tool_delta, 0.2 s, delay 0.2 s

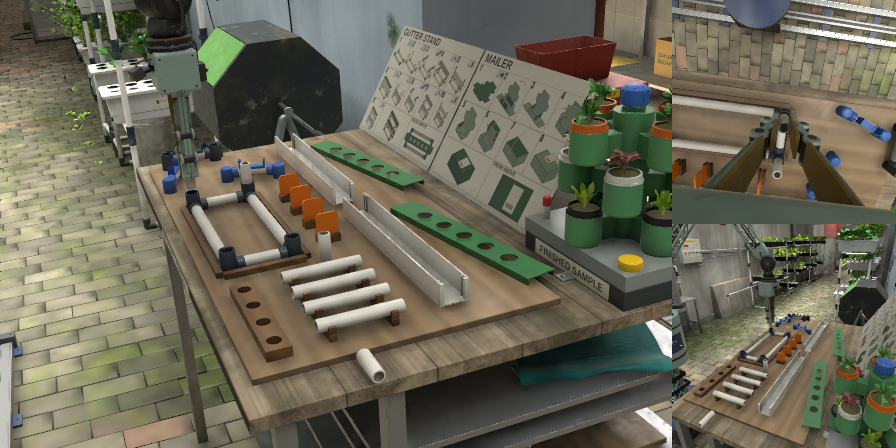R -342 511 1549, 0 100 0, -35 0 94, 20. Base. Camera 628, -3 39 92, 100 7 0

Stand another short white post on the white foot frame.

R500501509500501500480
